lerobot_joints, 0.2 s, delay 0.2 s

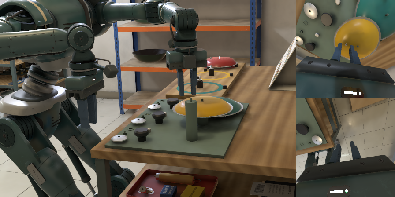R joints 68 87 -66 119 -91 92 -148, 351 -399 114, 1 -1 -100, -1 -100 1, 29. L joints 93 -11 -94 49 -85 88 0, 518 -99 117, 0 0 -100, 86 51 0, 24. Torso joints 323. Base. Camera 872 -1310 461, -35 89 -28, 93 35 -6
{"right_j1.pos": 68.0, "right_j2.pos": 87.3, "right_j3.pos": -66.5, "right_j4.pos": 119.1, "right_j5.pos": -90.6, "right_j6.pos": 91.7, "right_j7.pos": -148.0, "right_grip.pos": 27, "left_j1.pos": 92.6, "left_j2.pos": -10.8, "left_j3.pos": -93.7, "left_j4.pos": 49.3, "left_j5.pos": -85.4, "left_j6.pos": 88.5, "left_j7.pos": 0.3, "left_grip.pos": 22, "t1.pos": 322.9, "forward.pos": 0.0, "left.pos": 0.0, "turn_left.pos": 0.0}

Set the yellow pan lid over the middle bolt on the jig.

{"right_j1.pos": 68.0, "right_j2.pos": 87.3, "right_j3.pos": -66.5, "right_j4.pos": 119.1, "right_j5.pos": -90.6, "right_j6.pos": 91.7, "right_j7.pos": -148.0, "right_grip.pos": 27, "left_j1.pos": 90.4, "left_j2.pos": -11.3, "left_j3.pos": -94.8, "left_j4.pos": 48.0, "left_j5.pos": -86.4, "left_j6.pos": 86.6, "left_j7.pos": 0.0, "left_grip.pos": 22, "t1.pos": 323.0, "forward.pos": 0.0, "left.pos": 0.0, "turn_left.pos": 0.0}
